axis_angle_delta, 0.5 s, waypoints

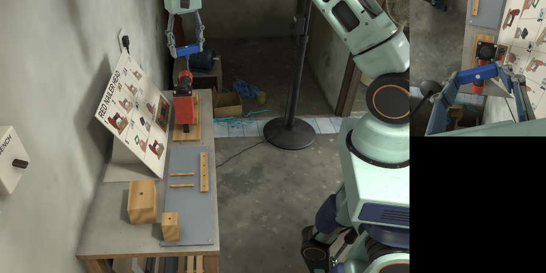R 558 -324 330, 0 0 -100, 81 58 0, 75. Base. Camera 293 633 783, 17 -75 -64, -98 -19 -4

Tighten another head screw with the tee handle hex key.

position: -0.1 -0.1 -0.7; rotation: -0.52 0.20 -0.83 0.7; gripper: 6.5
base: 0.0 0.0 0.0
